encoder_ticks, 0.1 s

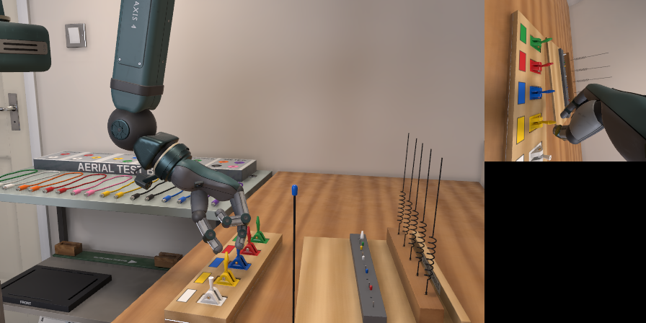R joints 84 70 122 -63 -45, 97 -457 83, -38 -41 -83, 65 -76 7, 9, tips 15 30 124, 15 64 126, 6 44 74. Torso joints 866. Base. Camera -522 -756 342, 90 40 -19, 40 -92 -1
3001,2842,3435,1326,1537,9,15,30,124,15,64,126,6,44,74,866,0,0,2048

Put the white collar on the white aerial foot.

2973,2822,3422,1360,1537,8,15,30,124,15,64,126,6,43,74,865,0,0,2048
